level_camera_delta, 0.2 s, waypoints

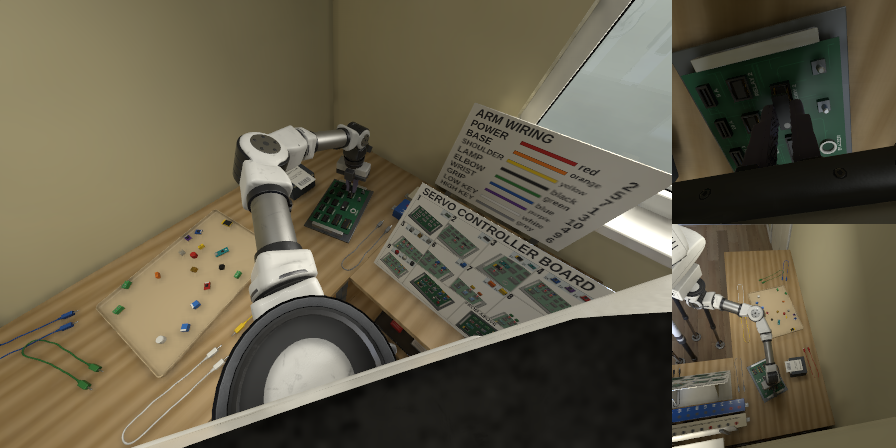R 60 625 608, 0 100 0, 91 0 -42, 13. Base. Head -15 55. Camera 688, 0 82 57, 100 0 0

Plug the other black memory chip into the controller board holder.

R500504500500500500487
